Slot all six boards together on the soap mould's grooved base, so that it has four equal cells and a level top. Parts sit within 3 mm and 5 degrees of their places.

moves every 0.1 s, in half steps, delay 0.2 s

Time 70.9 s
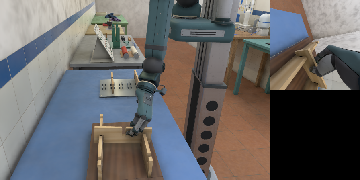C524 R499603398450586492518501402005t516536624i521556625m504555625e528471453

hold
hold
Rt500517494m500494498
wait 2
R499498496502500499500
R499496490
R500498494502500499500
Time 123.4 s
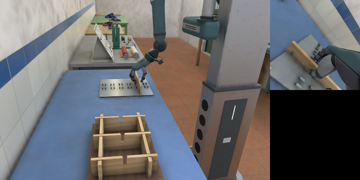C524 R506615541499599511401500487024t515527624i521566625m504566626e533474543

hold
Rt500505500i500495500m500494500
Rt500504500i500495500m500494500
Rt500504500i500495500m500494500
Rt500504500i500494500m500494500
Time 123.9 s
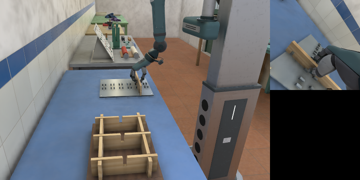C524 R505615541498599511401500487013t515532624i521561625m504560626e533474543

Rt500499500i500494500m500499499
hold
Rt500508498i500496498m500496498
Rt501516495i499494496m500494498
Rt502521493i499491495m500493497
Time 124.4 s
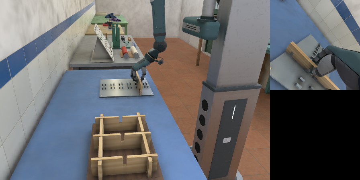C524 R505615541498599511401500487008t515532625i521555626m504556625e533474543

Rt502519493
Rt502517494m501493497
hold
hold
R500480500
R500460500
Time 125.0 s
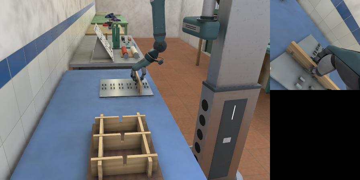C524 R505615541498599511401500487005t515535624i521555625m504555625e533474543

R502448499
R502444499
R501440502
R499434502
R496426501
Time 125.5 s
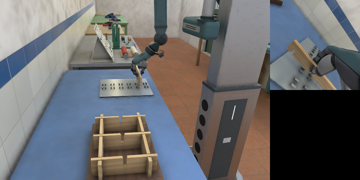C524 R506605541498599511401500487005t516535624i521555625m504555626e536464543

R488422501
R461432502502498499500
R433448504
R412470506
R403490508
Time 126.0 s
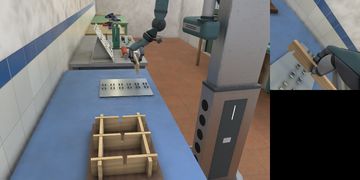C524 R502586542498599511401500487005t516535624i521555625m504555626e546447543

R399498509t501517494m500492496
R399498509501500502500
R401498509501500502500
R401500511
R399500511
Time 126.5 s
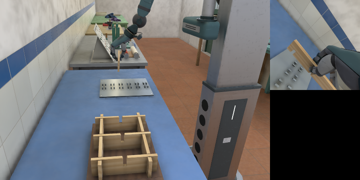C524 R474583544499599512401500487005t516535624i521555625m503555625e544451544

R406498512501500502500
R442498508
hold
R500498500
hold
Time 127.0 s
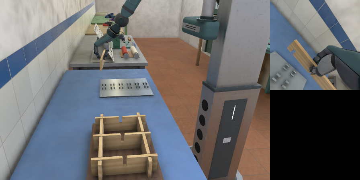C524 R453583547499599513401500487005t516535624i521555625m503555625e538462545

hold
B497500500
B491500500
B483500500
B476500500
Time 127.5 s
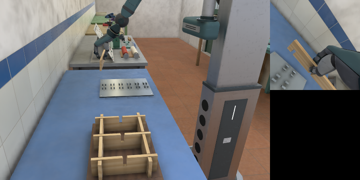C524 R453583546498599513401500487005t516535624i521555625m503555625e538462545

B469500500
B463500499
B458500499
B452500499
B446500500
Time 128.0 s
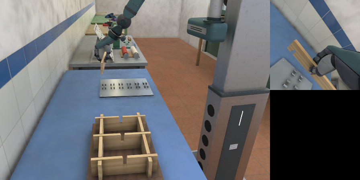C524 R457583531498599513401500487005t516535624i521555625m503555625e541462532

Rt500516495i499491497m501491496 B442500500
B438500500
B434500499
B432500499
B429500499
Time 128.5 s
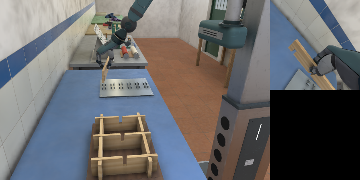C524 R464583502498599513401500487005t516535624i520556625m503554625e548462503

B427500499
B426500499
B425500499
B426500499
B428500500
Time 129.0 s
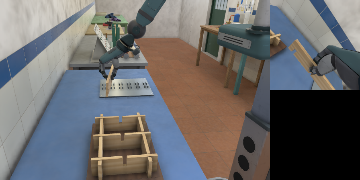C524 R473583465498599513401500488005t516535624i520556625m503554625e557462467

B429500500
B431500499
Rt499516494i500490496m501492495 B434500499
B438500499
B442500500
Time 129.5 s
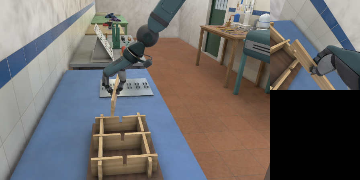C524 R483583428498599513401500488005t516535624i520556625m503554625e567462430

B447500500
B452500500
B458500499
B463500499
B469500500
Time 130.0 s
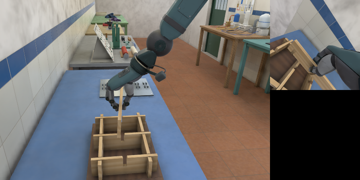C524 R490583400498599513401500488005t515535624i521555625m504554625e574462401

B476500500
B483500500
B490500500
hold
hold
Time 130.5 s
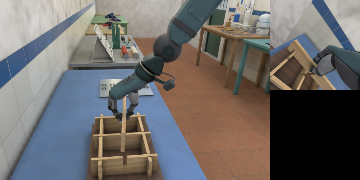C524 R493583388498599513401500488005t515535624i521555625m504554625e577462386

R495516505507492496500
R492534508512484492500
R493540506511488495500
R497534503504494499500
R501520502
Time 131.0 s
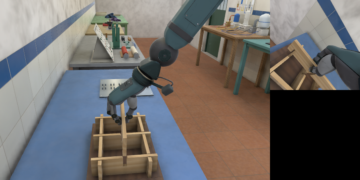C524 R492587388500598518402504481005t515535624i521555625m504554625e576465385

hold
hold
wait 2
R502504501
R504508501499500498500
R504514501
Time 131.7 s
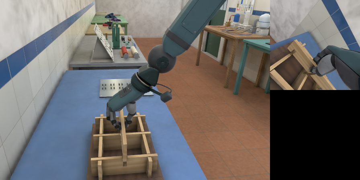C524 R491591389500598519402504480005t515535624i521555625m504554625e574469385

R500516500500500500500
R500516500
R500514500
hold
hold
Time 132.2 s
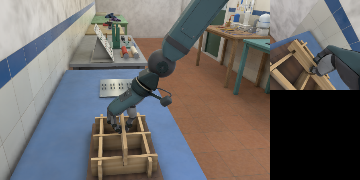C524 R492595389501598519402505480005t515535624i521555625m504554625e574472385

R501500502t498517494i500491497m501491495
hold
hold
hold
R502508499
